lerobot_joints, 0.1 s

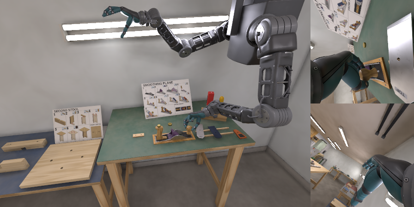R joints 67 -2 -43 78 1 -45 37, 720 127 699, 75 35 -57, 52 24 82, 96, tips 15 -12 123, 21 106 124, 4 106 125, -13 107 122. L joints -4 28 -69 100 -58 -73 35, 315 123 71, 47 64 -61, -80 60 1, 33, tips 15 -22 124, 24 -71 126, 6 -69 125, -10 -43 56. Torso joints 647. Base. Camera 436 903 680, 11 -87 -47, -99 -10 -5
{"right_j1.pos": 66.8, "right_j2.pos": -2.3, "right_j3.pos": -43.2, "right_j4.pos": 78.4, "right_j5.pos": 1.1, "right_j6.pos": -45.0, "right_j7.pos": 37.4, "right_grip.pos": 100, "right_thumb_x.pos": 15.0, "right_thumb_y.pos": -12.1, "right_thumb_z.pos": 123.1, "right_index_x.pos": 21.1, "right_index_y.pos": 105.7, "right_index_z.pos": 124.2, "right_middle_x.pos": 4.0, "right_middle_y.pos": 106.4, "right_middle_z.pos": 125.3, "right_ring_x.pos": -12.5, "right_ring_y.pos": 106.7, "right_ring_z.pos": 121.6, "left_j1.pos": -3.9, "left_j2.pos": 27.7, "left_j3.pos": -69.4, "left_j4.pos": 99.5, "left_j5.pos": -57.7, "left_j6.pos": -72.6, "left_j7.pos": 35.0, "left_grip.pos": 34, "left_thumb_x.pos": 15.2, "left_thumb_y.pos": -21.9, "left_thumb_z.pos": 124.2, "left_index_x.pos": 23.5, "left_index_y.pos": -71.4, "left_index_z.pos": 125.6, "left_middle_x.pos": 6.3, "left_middle_y.pos": -68.6, "left_middle_z.pos": 125.0, "left_ring_x.pos": -10.4, "left_ring_y.pos": -42.8, "left_ring_z.pos": 55.9, "t1.pos": 647.1, "forward.pos": 0.0, "left.pos": 0.0, "turn_left.pos": 0.0}

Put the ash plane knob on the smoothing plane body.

{"right_j1.pos": 66.9, "right_j2.pos": -2.3, "right_j3.pos": -43.2, "right_j4.pos": 78.4, "right_j5.pos": 1.1, "right_j6.pos": -45.0, "right_j7.pos": 37.4, "right_grip.pos": 100, "right_thumb_x.pos": 14.9, "right_thumb_y.pos": -12.0, "right_thumb_z.pos": 123.1, "right_index_x.pos": 21.1, "right_index_y.pos": 105.6, "right_index_z.pos": 124.2, "right_middle_x.pos": 3.9, "right_middle_y.pos": 106.3, "right_middle_z.pos": 125.3, "right_ring_x.pos": -12.6, "right_ring_y.pos": 106.7, "right_ring_z.pos": 121.6, "left_j1.pos": -3.7, "left_j2.pos": 28.1, "left_j3.pos": -69.1, "left_j4.pos": 99.4, "left_j5.pos": -57.5, "left_j6.pos": -71.5, "left_j7.pos": 36.2, "left_grip.pos": 18, "left_thumb_x.pos": 16.3, "left_thumb_y.pos": -39.2, "left_thumb_z.pos": 120.2, "left_index_x.pos": 22.1, "left_index_y.pos": -60.2, "left_index_z.pos": 123.2, "left_middle_x.pos": 6.2, "left_middle_y.pos": -62.3, "left_middle_z.pos": 123.0, "left_ring_x.pos": -10.6, "left_ring_y.pos": -42.0, "left_ring_z.pos": 56.6, "t1.pos": 647.1, "forward.pos": 0.2, "left.pos": 0.0, "turn_left.pos": 0.0}
